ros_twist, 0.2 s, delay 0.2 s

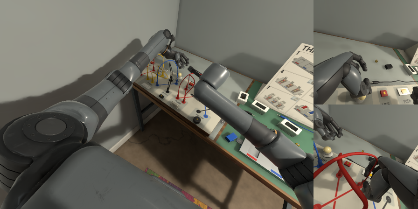R 611 36 885, 5 20 -98, 95 -30 -1, 5, tips 17 32 107, 25 61 109, 6 44 75, -13 40 67. L 742 175 905, -26 -75 -61, -96 13 25, 10, tips 17 -28 108, 26 -64 109, 6 -44 75, -13 -40 66. Base. Head 28 52. Camera 117 35 1333, 54 29 -79, 47 -88 0

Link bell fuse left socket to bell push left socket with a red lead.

right_twist: {linear: {x: 0.000, y: 0.000, z: -0.012}, angular: {x: 0.00, y: 0.00, z: 0.00}}
right_gripper: {position: 0.001}
right_thumb: {thumb_x: -0.002, thumb_y: 0.006, thumb_z: 0.000}
right_index: {index_x: -0.001, index_y: -0.012, index_z: 0.000}
right_middle: {middle_x: 0.000, middle_y: 0.000, middle_z: 0.000}
right_ring: {ring_x: 0.000, ring_y: 0.000, ring_z: 0.000}
left_twist: {linear: {x: 0.000, y: 0.000, z: 0.000}, angular: {x: 0.00, y: 0.00, z: 0.00}}
left_gripper: {position: 0.010}
left_thumb: {thumb_x: 0.000, thumb_y: 0.000, thumb_z: 0.000}
left_index: {index_x: 0.000, index_y: 0.000, index_z: 0.000}
left_middle: {middle_x: 0.000, middle_y: 0.000, middle_z: 0.000}
left_ring: {ring_x: 0.000, ring_y: 0.000, ring_z: 0.000}
cmd_vel: {linear: {x: 0.000, y: 0.000}, angular: {z: 0.00}}
head: {pan: 0.00, tilt: 0.00}
